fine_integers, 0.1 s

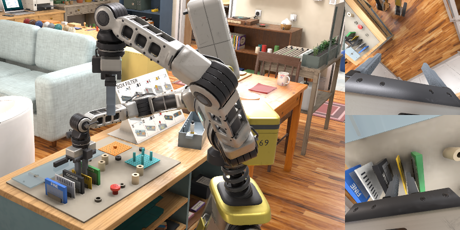R 508 -229 57, 0 0 -100, -67 -75 0, 21. L 392 242 512, 0 0 -100, 0 100 0, 110. Base. Camera 382 1289 878, -13 -93 -35, -99 12 5
50787,-22947,5655,-29337,11204,-63,2078,39185,24236,51203,7,31413,-1,11000,0,0,0

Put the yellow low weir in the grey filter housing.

50783,-22949,5654,-29334,11202,-73,0,39184,24238,51203,7,31413,0,11000,0,-4,1
